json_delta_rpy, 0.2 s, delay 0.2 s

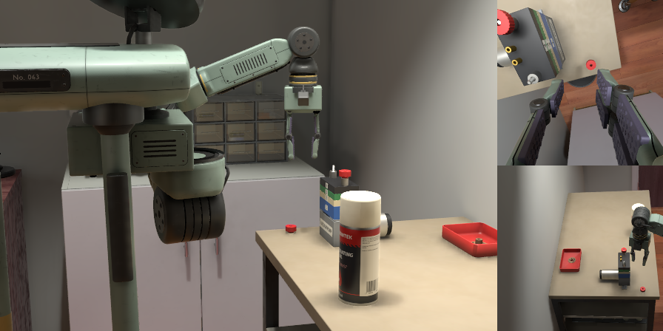R 526 299 204, 1 -1 -100, -96 27 -1, 39. Base. Camera 93 -1206 486, 20 96 -20, 98 -20 -1

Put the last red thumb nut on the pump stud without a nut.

{"arm": {"position": {"x": -1.9, "y": 2.5, "z": -39.4}, "rotation": {"roll": -0.2, "pitch": -0.1, "yaw": 5.3}}}
